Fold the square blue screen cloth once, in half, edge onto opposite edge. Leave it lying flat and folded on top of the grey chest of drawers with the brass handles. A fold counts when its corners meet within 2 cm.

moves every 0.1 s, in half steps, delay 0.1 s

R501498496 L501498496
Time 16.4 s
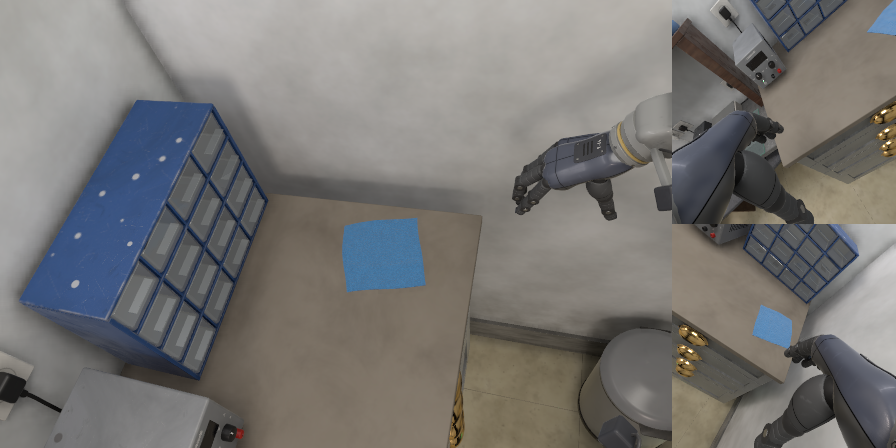C555 R548666357500600500404500527096t515488623i521606624m504606625r487607622l472604602e629667343 L511676261500600500596500473096t515512623i521394624m504394625r487393622l472396602e589678239

Rm500498500
Ri498500500m500481499r500489501l500498501
Ri496500500m500456485r500458494l502476507
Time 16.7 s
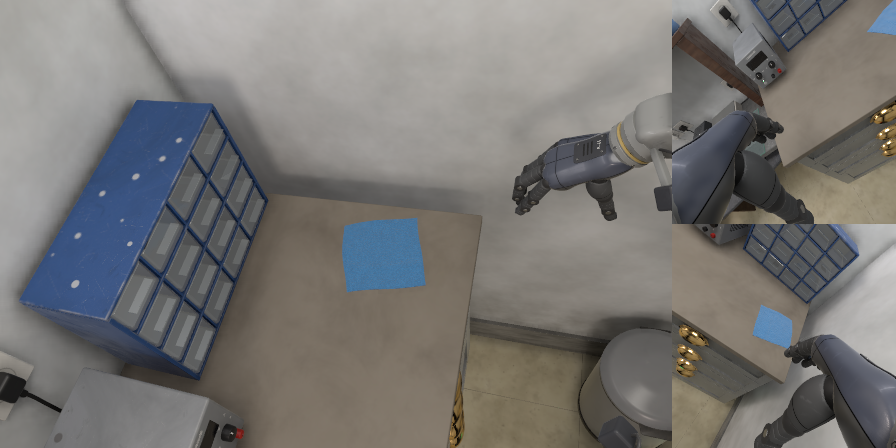C555 R548666357500600500404500527096t515488623i521606624m504604625r487606622l472604602e629667343 L511676261500600500596500473096t515512623i521394624m504394625r487393622l472396602e589678239

Ri495500500m502445462r502437467l506446496
Rm502460457r503450448l507440468
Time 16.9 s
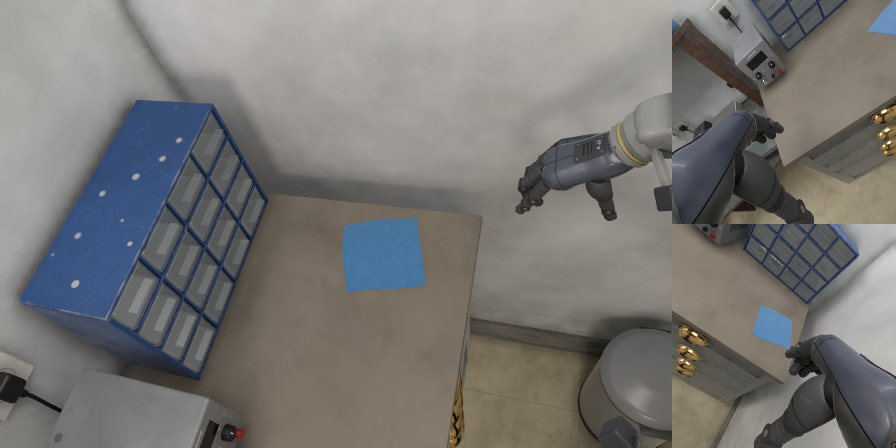C555 R548666357500600500404500527085t515488623i518605624m504571617r487576620l473588608e629667343 L511676261500600500596500473096t515512623i521394624m504394625r487393622l472396602e589678239

Ri498500500m502484470l505463455
Rm501496488l501490465
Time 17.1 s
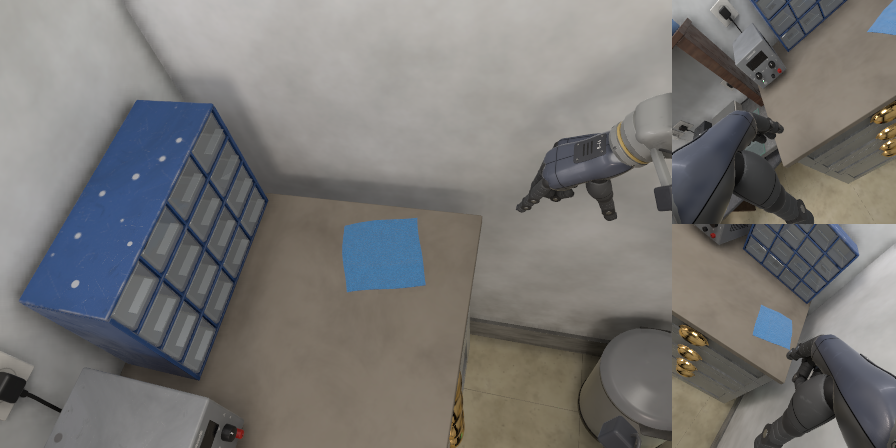C555 R548666357500600500404500527072t515488623i516604624m506545585r490540580l478541586e629667343 L511676261500600500596500473096t515512623i521394624m504394625r487393622l472396602e589678239

Rm500499494l500500486
Rt500501500i500499500m500500495r500501495l500501494
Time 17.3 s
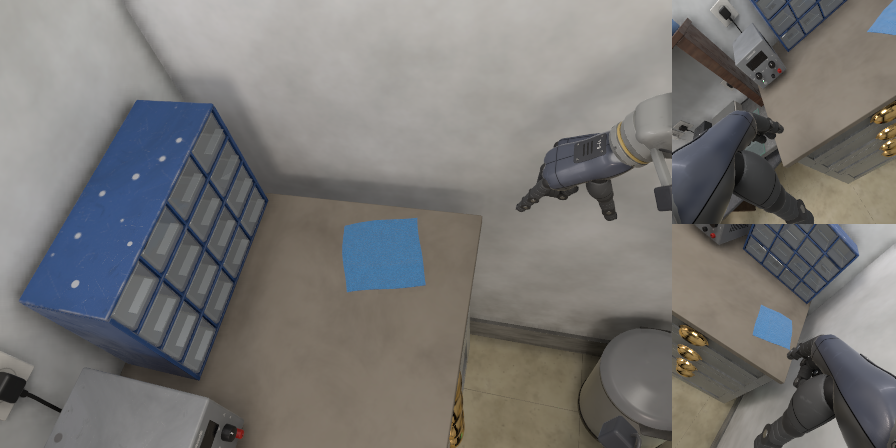C555 R548666357500600500404500527072t515488623i515605624m506544579r490539571l478538564e629667343 L511676261500600500596500473096t515512623i521394624m504394625r487393622l472396602e589678239

R491504501t500509501i500491501
R476510506496500501500t500514501i500488501
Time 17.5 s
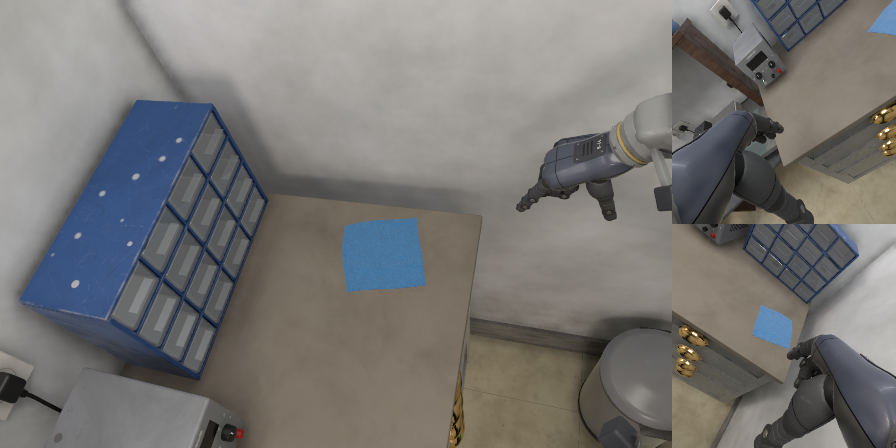C555 R548666357500600500404500527070t515489623i515604624m506544575r490540568l479539561e629667343 L511676261500600500596500473096t515512623i521394624m504394625r487393622l472396602e589678239

R454522511491502501500t500515501i500485501 L501500498
R432534518489502500500t500513500i500486500
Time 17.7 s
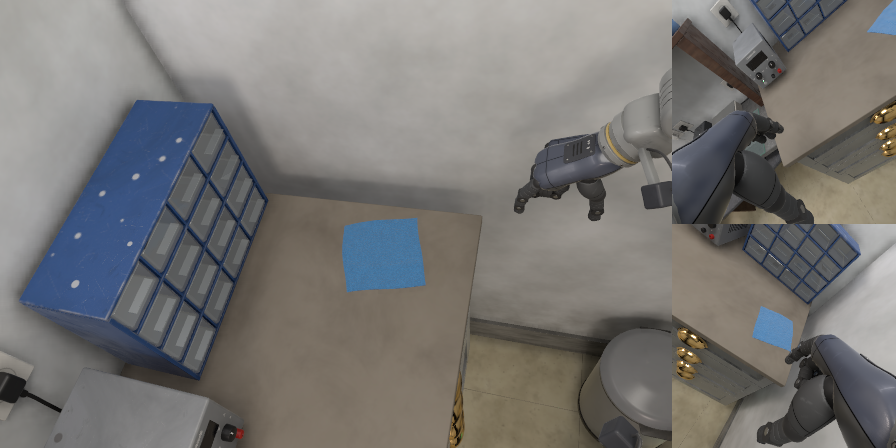C555 R544668358500600497404501527055t515499624i515594625m506544574r490540566l479539560e627668344 L511676261500600500596500473096t515512623i521394624m504394625r487393622l472396602e589678239

R420542522487502500500t500513500i500487500
R415546525487502500500t500507500i500495500e443500509
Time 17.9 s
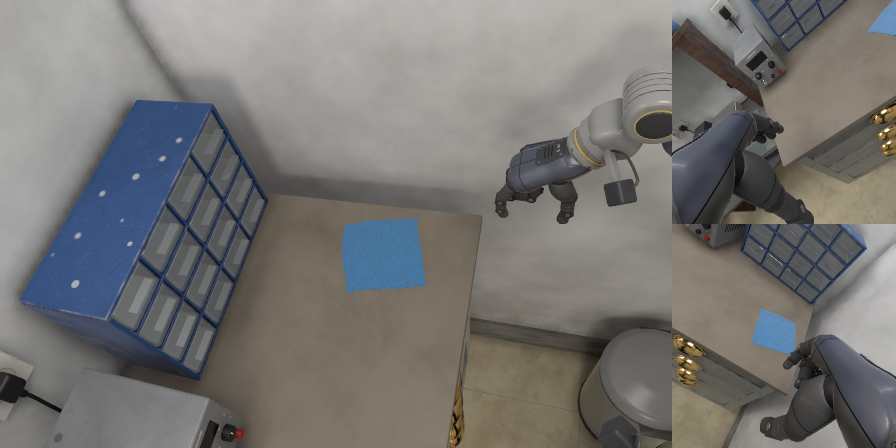C555 R533674361500600491404503528039t515509624i515583625m506544574r490540566l479539560e618668345 L511676261500600500596500473096t515512623i521394624m504394625r487393622l472396602e589678239

R413552524487502502500t501520498i501483498m500500498r500500498l500500498e442498509
R413554522487502502500t499500500i500498500m500499500r500501500l501500500
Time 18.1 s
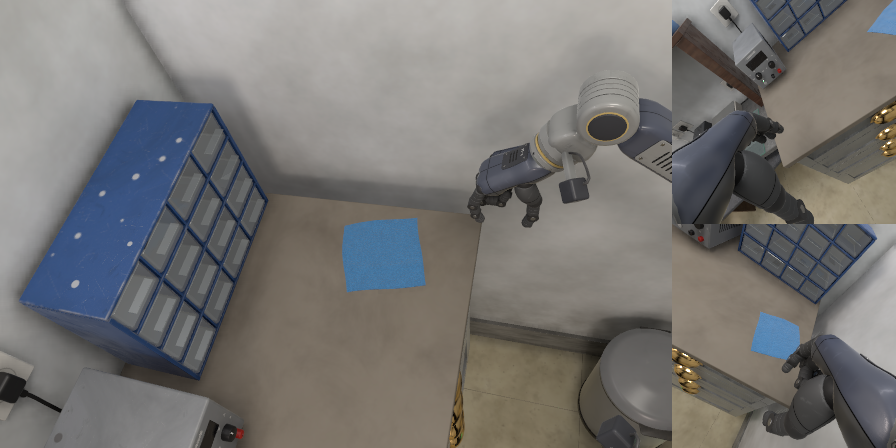C555 R526678364501599487404504528035t515513624i516581625m506544574r490540566l479539560e615668346 L511676261500600500596500473096t515512623i521394624m504394625r487393622l472396602e589678239

R415558523487504502500t501514498i501484498m500500499r500500499l500500499
R419562524487504502500t499495501i499506501m500500501r500500501l500500501
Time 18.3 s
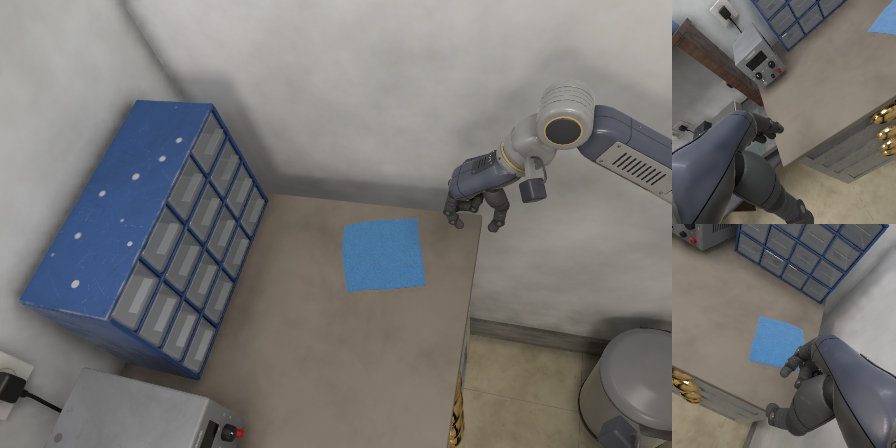C555 R516684366500598481404506528025t515519624i516574625m506543573r490540566l479539559e608668347 L511676261500600500596500473096t515512623i521394624m504394625r487393622l472396602e589678239

R424566522487502502500
R432566518487502502500
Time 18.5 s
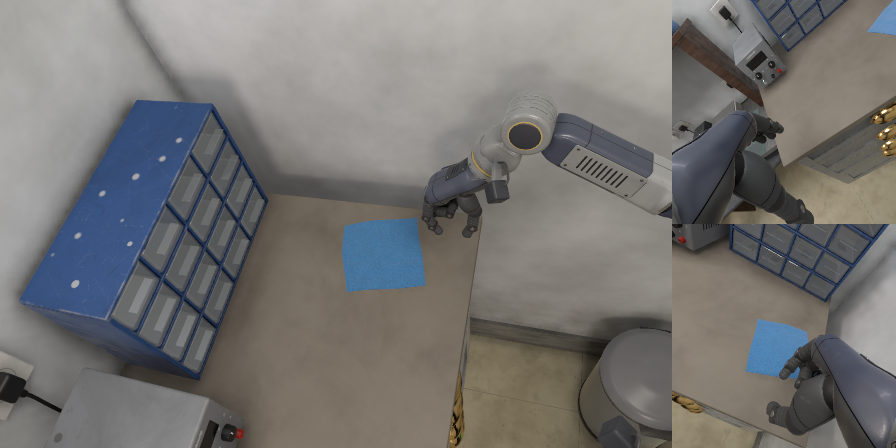C555 R507692369500597475405508529023t515521624i516573625m506544573r490540566l479539559e600668346 L511676261500600500596500473096t515512623i521394624m504394625r487393622l472396602e589678239

R444564514489504502500t500497500
R457558512491504501500e455496490
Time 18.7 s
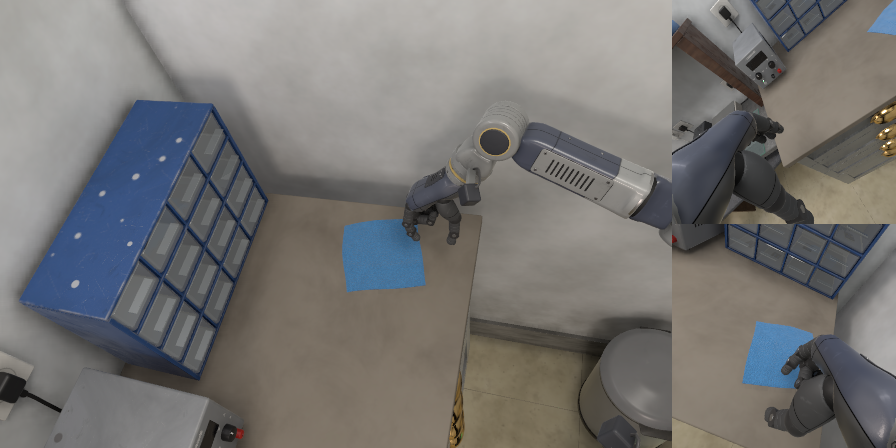C555 R500699371500595470405509529030t515516625i515578625m506544574r490540566l479539560e593668345 L511676261500600500596500473096t515512623i521394624m504394625r487393622l472396602e589678239

R471548509493502502500e465494492
R483534505495502502500
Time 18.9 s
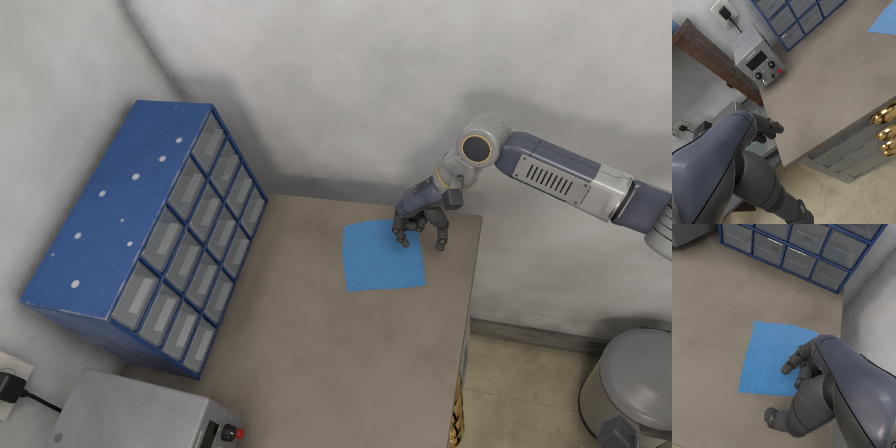C555 R495706372500594466405511530030t515516625i515578625m506544574r490540566l479539560e588668344 L511676261500600500596500473096t515512623i521394624m504394625r487393622l472396602e589678239

R492520499
R498508499
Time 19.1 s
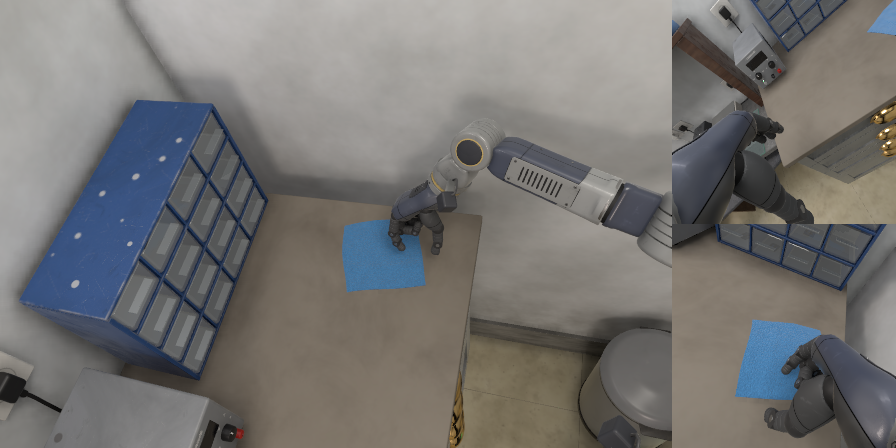C555 R494709373499593464405511530030t515516624i515578625m506544574r490540566l479539560e585668343 L511676261500600500596500473096t515512623i521394624m504394625r487393622l472396602e589678239

R501500498500500500500
hold
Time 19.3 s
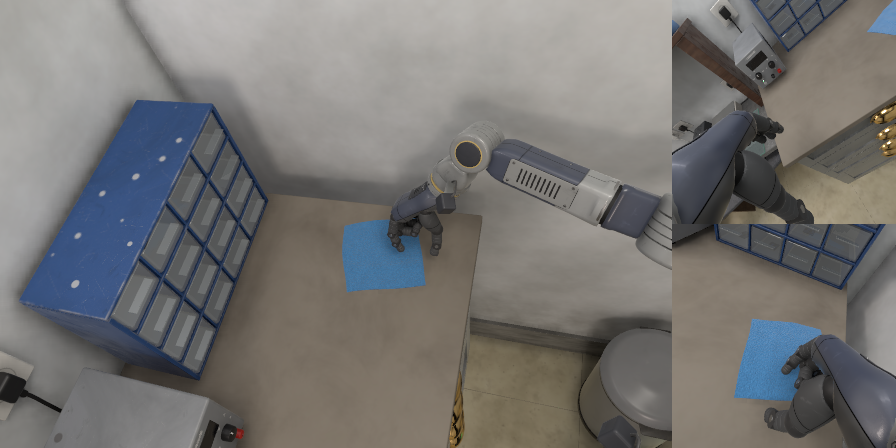C555 R493710373499593465405510530030t515516624i515578625m506544574r490540566l479539560e584668343 L511676261500600500596500473096t515512623i521394624m504394625r487393622l472396602e589678239

hold
R499506496
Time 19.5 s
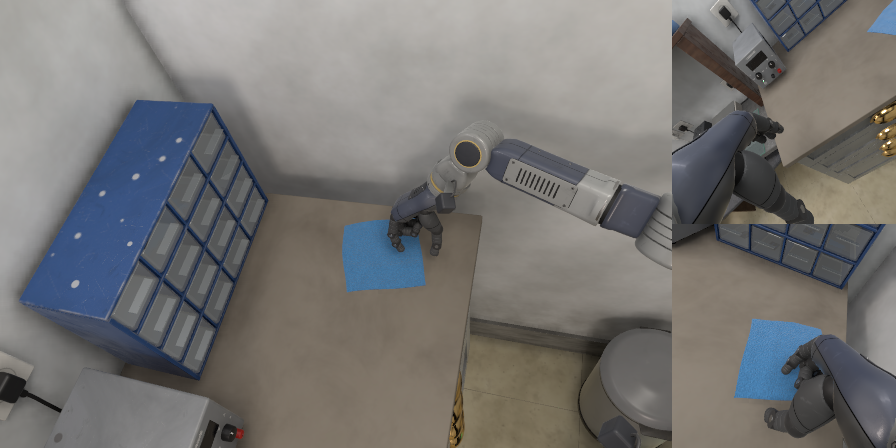C555 R493710373499593464405511530030t515516624i515578625m506544574r490540566l479539560e584668343 L511676261500600500596500473096t515512623i521394624m504394625r487393622l472396602e589678239

R500520494499500502500
R501526492
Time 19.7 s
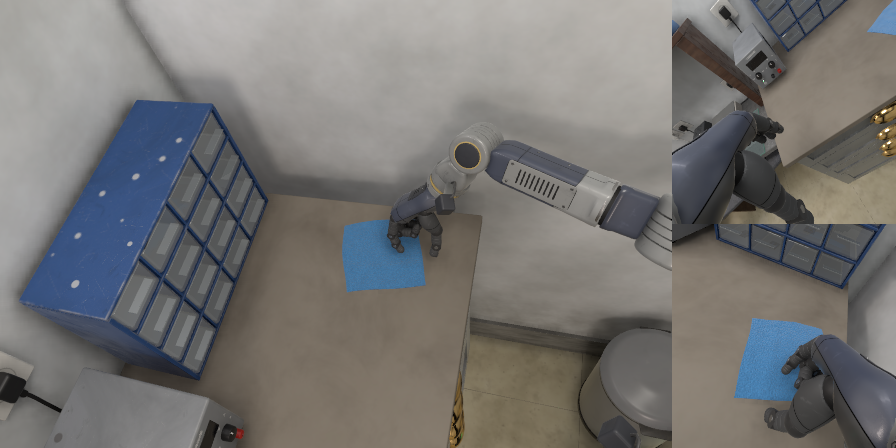C555 R493711372499593464405510530030t515516624i515578625m506544574r490540566l479539560e584668343 L511676261500600500596500473096t515512623i521394624m504394625r487393622l472396602e589678239

R500524494
R500516494
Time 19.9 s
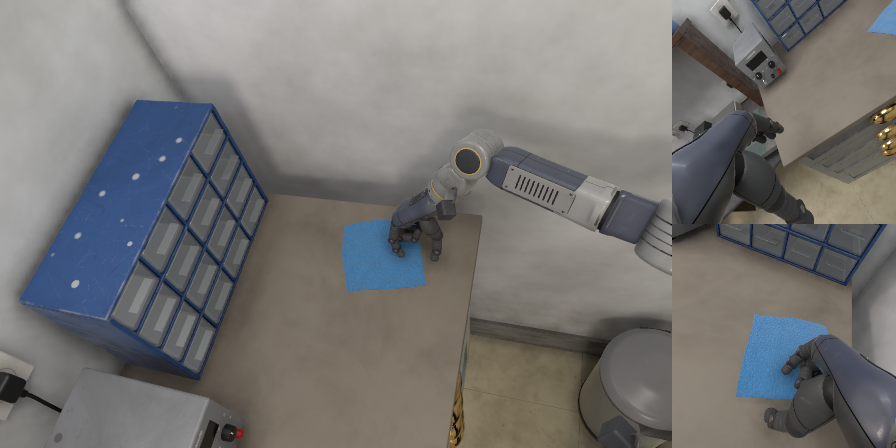C555 R493714372498593464405510530030t515516624i515578625m506544574r490540566l479539560e584670342 L511676261500600500596500473096t515512623i521394624m504394625r487393622l472396602e589678239

R503512492498500499500
hold
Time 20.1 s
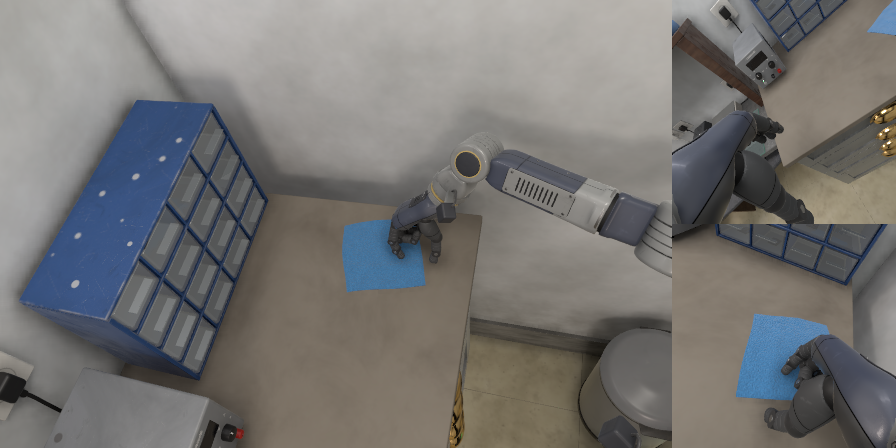C555 R493715372498593464405509530030t515516624i515578625m506544574r490540566l479539560e584671341 L511676261500600500596500473096t515512623i521394624m504394625r487393622l472396602e589678239

hold
R507512492
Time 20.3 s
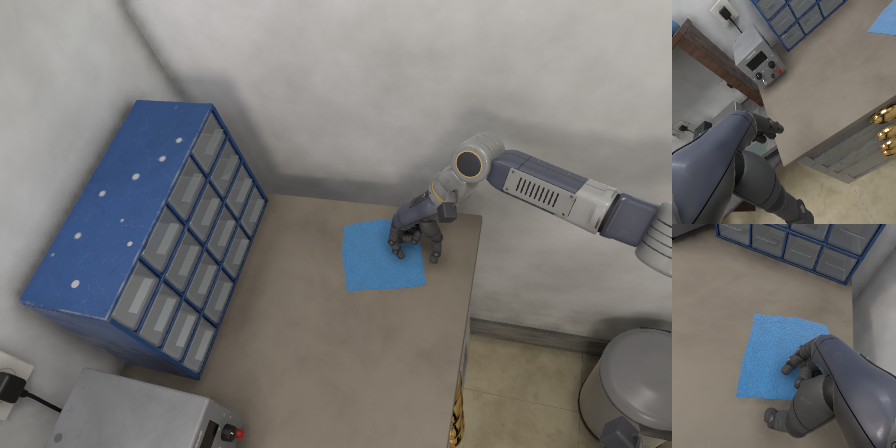C555 R493715372497593464405509530030t515516624i515578625m506544574r490540566l479539560e584671341 L511676261500600500596500473096t515512623i521394624m504394625r487393622l472396602e589678239

R514510486
R523510476497500497500
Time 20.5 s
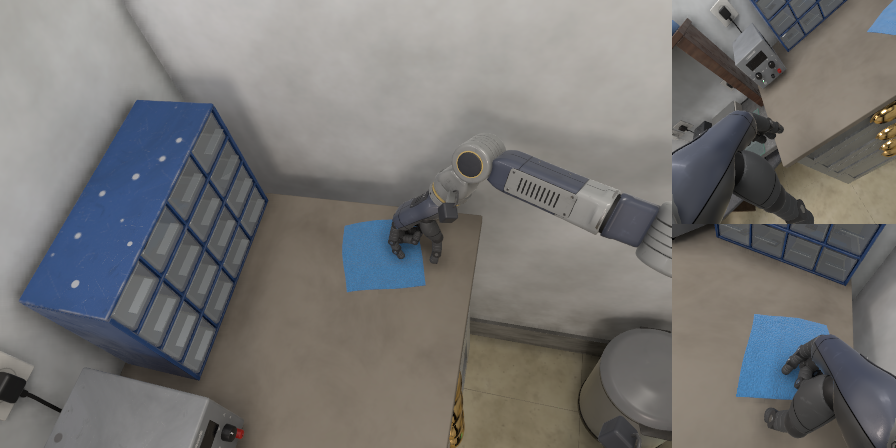C555 R493715372497593464405509531031t515516624i515579625m506544574r490540566l479539560e584671341 L511676261500600500596500473096t515512623i521394624m504394625r487393622l472396602e589678239

R532510471
R540508465497498497500
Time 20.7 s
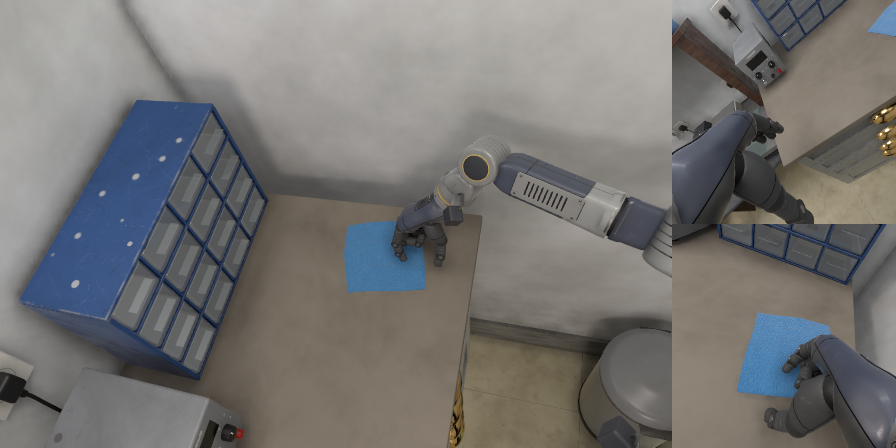C555 R495715369496593463405508531032t515516624i515581625m506544574r490540566l479539560e587673341 L511676261500600500596500473096t515512623i521394624m504394625r487393622l472396602e589678239

R545506463495498496500i500496500
R546504461495500496500i500495500
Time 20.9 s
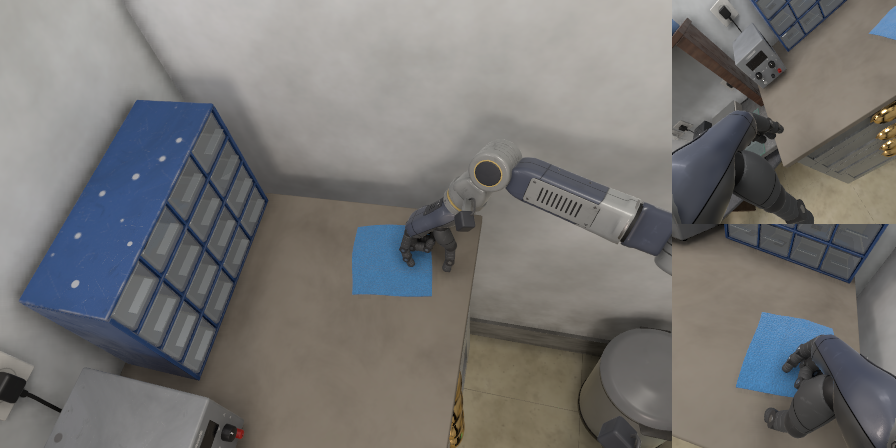C555 R499715366496593463405508530032t515516624i515582625m506544574r490540566l479539560e591677340 L511676261500600500596500473096t515512623i521394624m504394625r487393622l472396602e589678239

R546504461494500498500
R546502461i500496500
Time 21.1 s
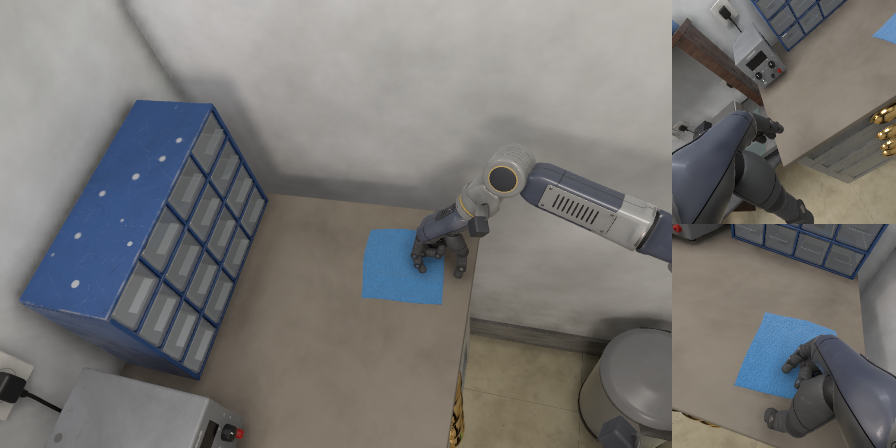C555 R504715362496592462405509531031t515516624i515580625m506544574r490540566l479539560e596680339 L511676261500600500596500473096t515512623i521394624m504394625r487393622l472396602e589678239

R544502461494500498500
R541500462i500497500
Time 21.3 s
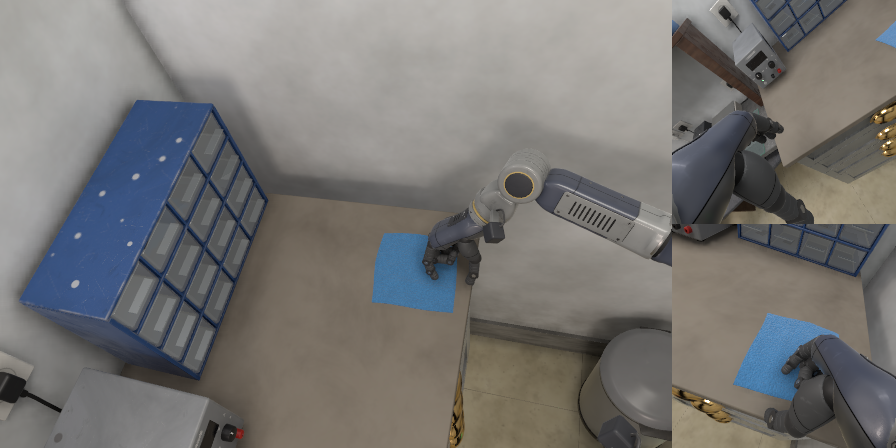C555 R509715358496592460405509531030t515515624i515578625m506544574r490540566l479539560e601684336 L511676261500600500596500473096t515512623i521394624m504394625r487393622l472396602e589678239

R538500465
R534500470496498499500
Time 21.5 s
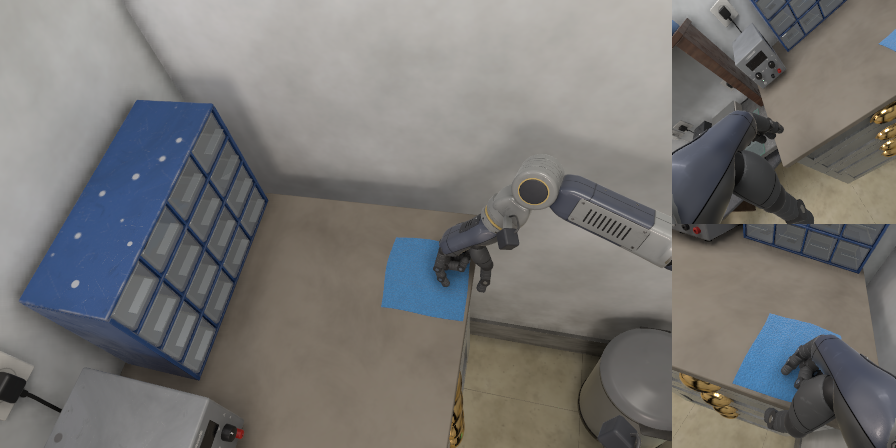C555 R513715354496591459405509531030t515515624i515577625m506544574r490540566l479539560e605687334 L511676261500600500596500473096t515512623i521394624m504394625r487393622l472396602e589678239

R528500474
R523500478498500499500i499500500
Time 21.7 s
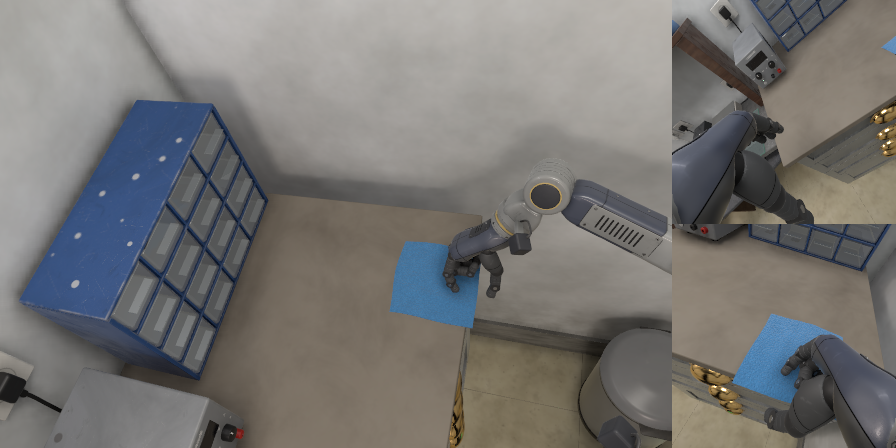C555 R516715352496591458405510530030t515515624i515576625m506544574r490540566l479539560e608689331 L511676261500600500596500473096t515512623i521394624m504394625r487393622l472396602e589678239

R517502483498500499500
R510502489i500501500
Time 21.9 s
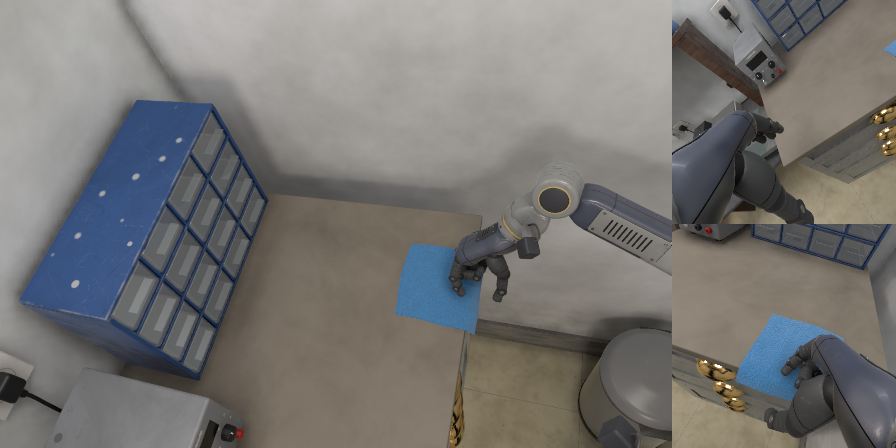C555 R518715350495591458405509531030t515515624i515577625m506544574r490540566l479539560e610691330 L511676261500600500596500473096t515512623i521394624m504394625r487393622l472396602e589678239

R506502494
hold
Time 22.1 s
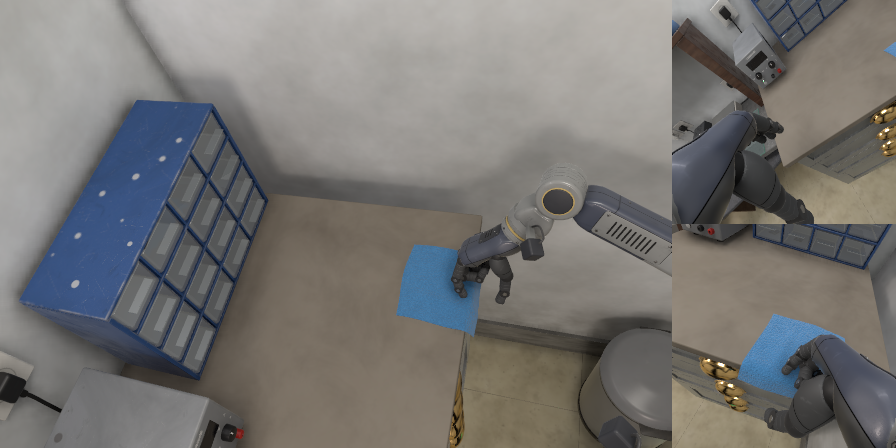C555 R519715349495590457405509530030t515516624i515578625m506544574r490540566l479539560e610692329 L511676261500600500596500473096t515512623i521394624m504394625r487393622l472396602e589678239

hold
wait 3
R502498505504502512500
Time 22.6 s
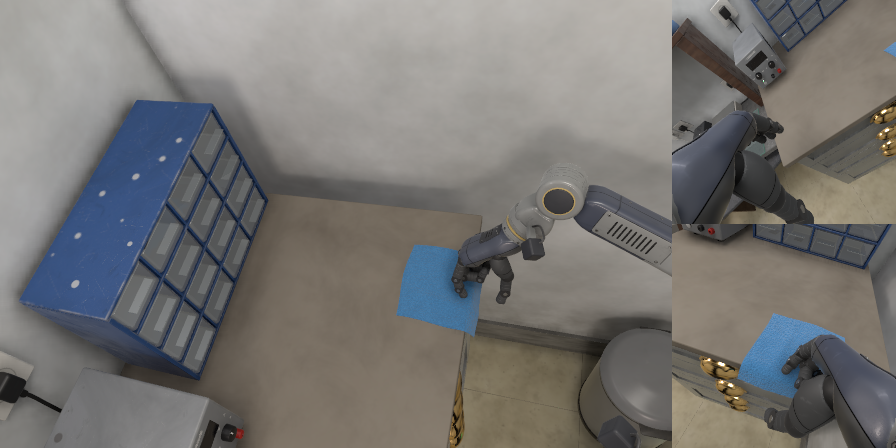C555 R519715349495590457405509530031t515516624i515578625m506544574r490540566l479539560e611692329 L511676261500600500596500473096t515512623i521394624m504394625r487393622l472396602e589678239

R504496512509506529500
R505500510511504536500
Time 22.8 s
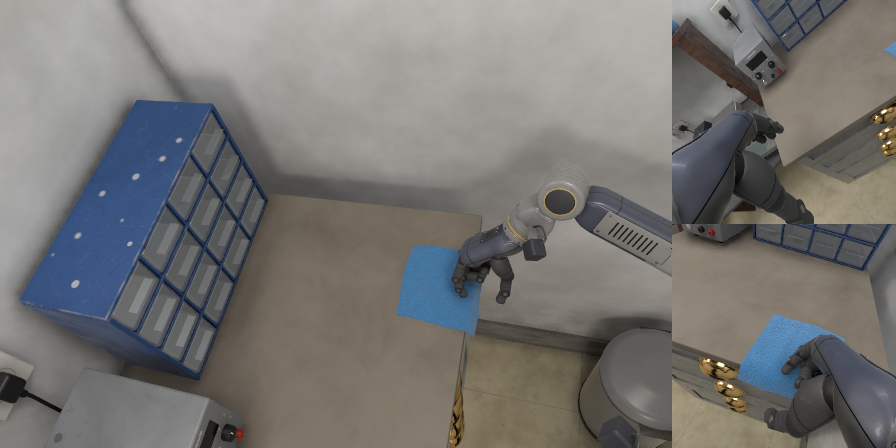C555 R519715350492591458405506531030t515516624i515578625m506544574r490540566l479539560e612693327 L511676261500600500596500473096t515512623i521394624m504394625r487393622l472396602e589678239

R506506502512502536500i500501500 L503498497
R503510497512500536500
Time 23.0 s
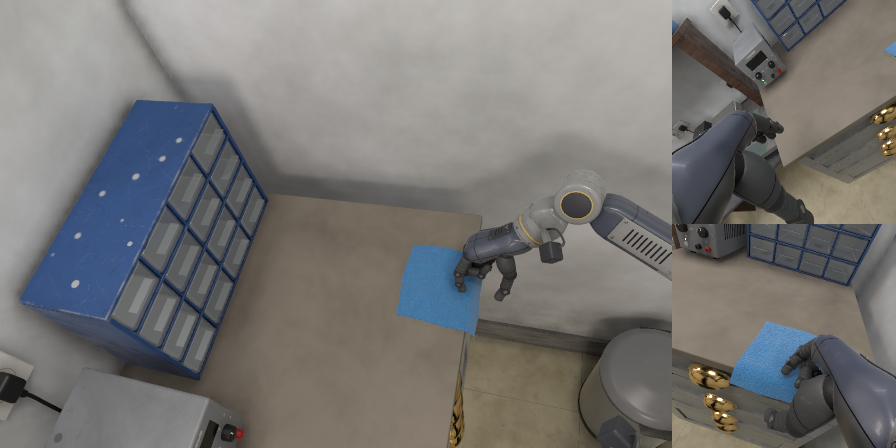C555 R519715351479590462406491533030t515516624i515578625m506544574r490540566l479539560e614697321 L511676261500600500596500473096t515512623i521394624m504394625r487393622l472396602e589678239

R501512496512500536500
R499514497512500536500
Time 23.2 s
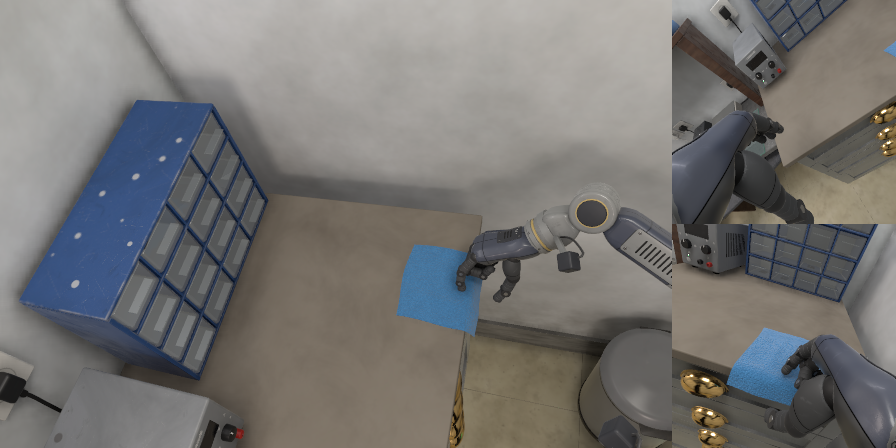C555 R519716351466588467408477532030t515516624i515578625m506544574r490540566l479539560e615702313 L511676261500600500596500473096t515512623i521394624m504394625r487393622l472396602e589678239

R498514499512500536500
R497512501512500536500
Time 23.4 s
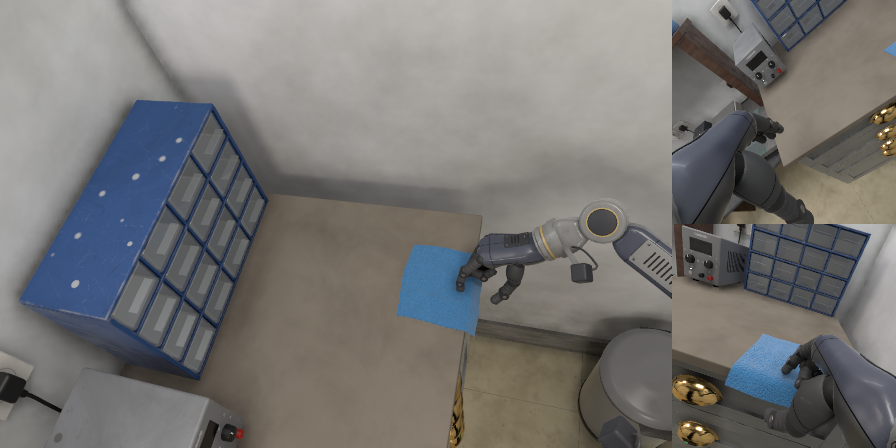C555 R518718351454584471413462531031t515516624i515578625m506544574r490540566l479539560e615705306 L511676261500600500596500473096t515512623i521394624m504394625r487393622l472396602e589678239

R496512501513500534500
R494510500513500534500
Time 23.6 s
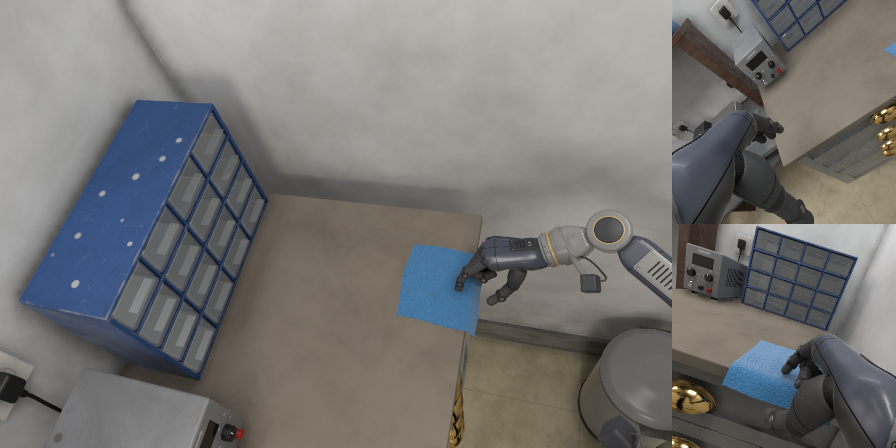C555 R517719352442578475419449529031t515516624i515578625m506544574r490540566l479539560e614707300 L511676261500600500596500473096t515512623i521394624m504394625r487393622l472396602e589678239

R491508501513500534500
R489506502509500522500e499502502
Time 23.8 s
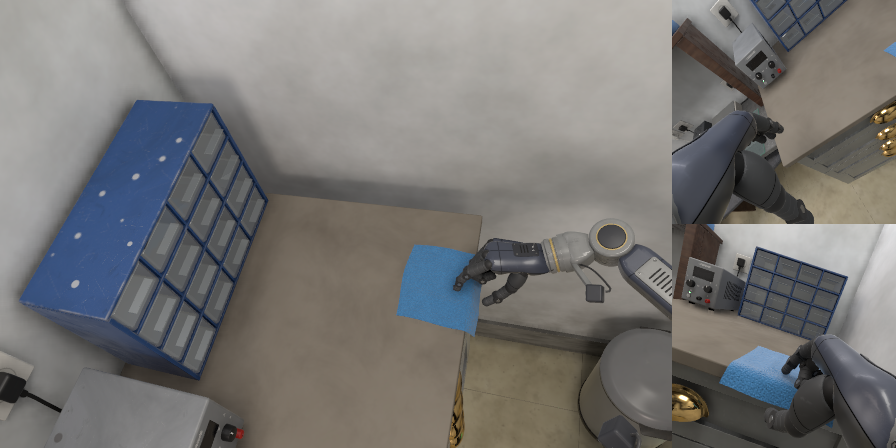C555 R516720352433571479426438526031t515516624i515578625m506544574r490540566l479539560e613708297 L511676261500600500596500473096t515512623i521394624m504394625r487393622l472396602e589678239

R487502502t500503500i500497500
R494494500t500505500i500496500r500500499l500500499
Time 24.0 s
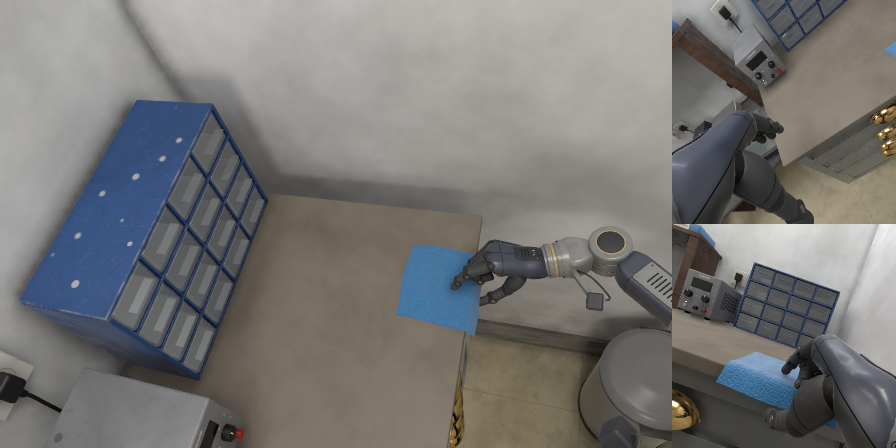C555 R514721353426565481433430523031t515516624i515578625m506544574r490540566l479539560e613708297 L511676261500600500596500473096t515512623i521394624m504394625r487393622l472396602e589678239

R503488497t500503500i500497500r499500500l501500500
R511484493t500502500i500497500
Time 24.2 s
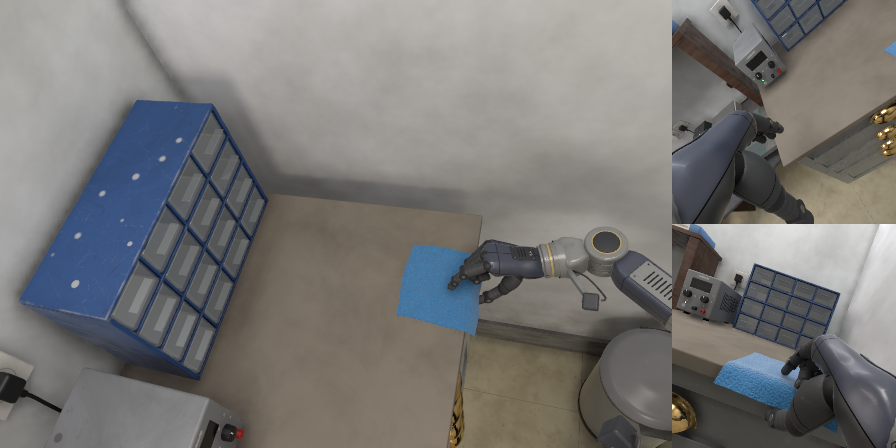C555 R513721353426565481433430523027t515518625i515576625m506544574r490540566l478539559e613708297 L511676261500600500596500473096t515512623i521394624m504394625r487393622l472396602e589678239

R513484492t500506499i500493499m500500498r500500498l500500499
R513486494t500504500i500495500m500500501r501500500l500500501
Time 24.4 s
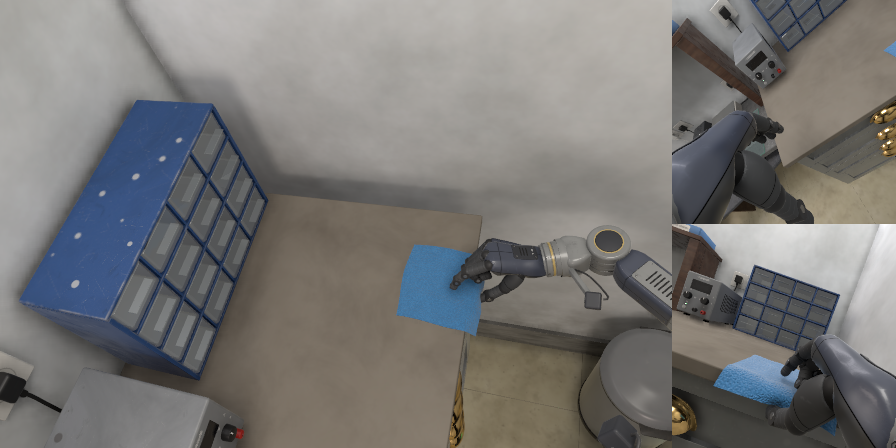C555 R514719353426565481433430523025t515519625i515575625m506544574r490540566l479539559e613708296 L511676261500600500596500473096t515512623i521394624m504394625r487393622l472396602e589678239

R510488495t500504500i500495500m500500501l500500501
R506490496t500503500i500496500r500500501
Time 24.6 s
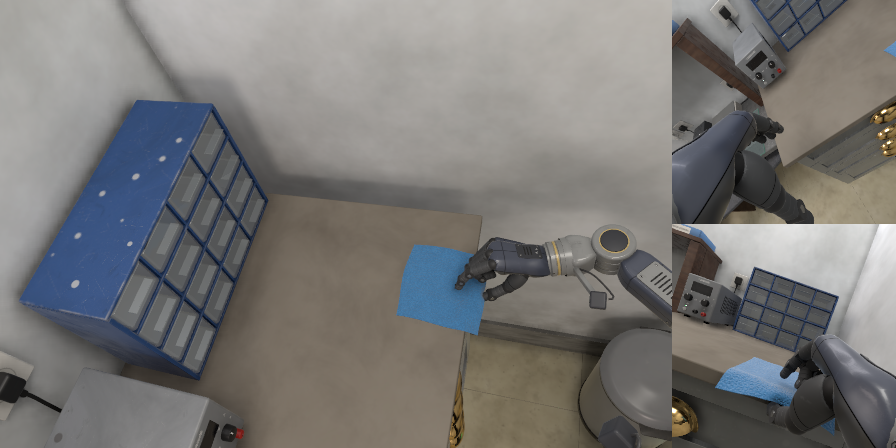C555 R515718352426565481433430523019t515523624i515570625m506543573r490540565l479539559e613709295 L511676261500600500596500473096t515512623i521394624m504394625r487393622l472396602e589678239

R503492497t500504500
Ri500497499m500500499l500500499
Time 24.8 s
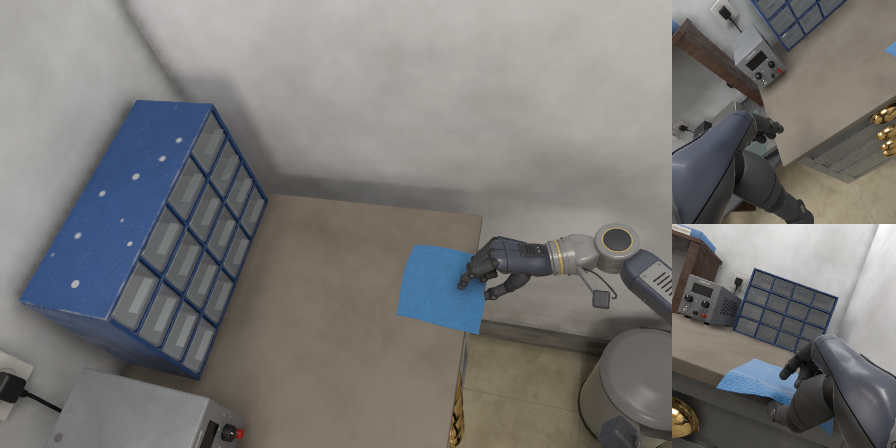C555 R516717352426565481433430523017t515524624i515569625m506543574r491540566l479539560e613709295 L511676261500600500596500473096t515512623i521394624m504394625r487393622l472396602e589678239

R503496499i500499500m500501500
Rt500502500i500497500m500500499
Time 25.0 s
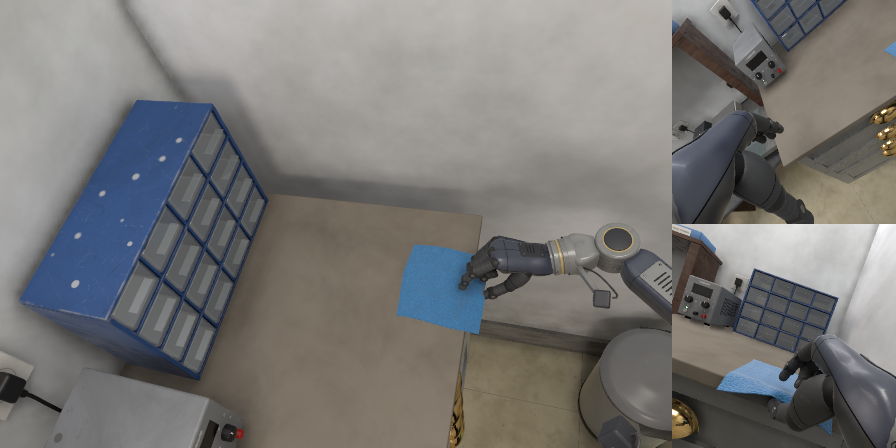C555 R516716352426565481433430523014t515527624i515567625m506543574r490540566l479539560e613709295 L511676261500600500596500473096t515512623i521394624m504394625r487393622l472396602e589678239

R501496498t500502500i500499501m500500501
Ri500499500
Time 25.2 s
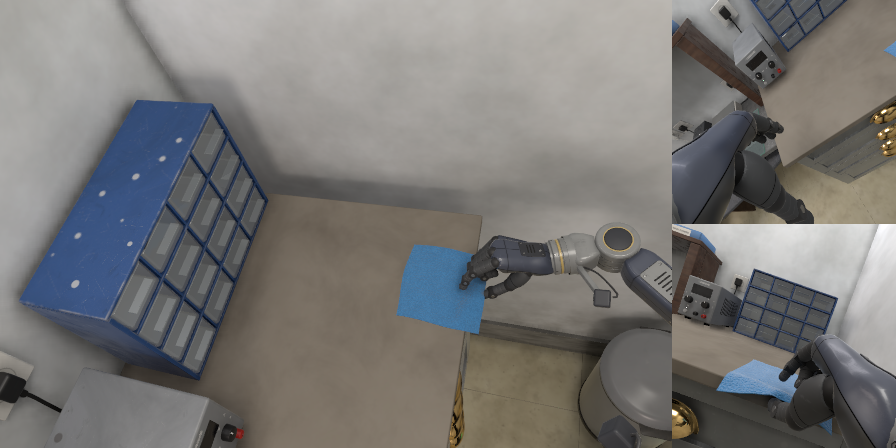C555 R516716352426565481433430523013t515527624i515566625m506544574r490540566l478539559e613709295 L511676261500600500596500473096t515512623i521394624m504394625r487393622l472396602e589678239

Rt500507499i500495499m500500499r500500498l500500499
Rt500502500i500498500m500501500r500501500l501500500
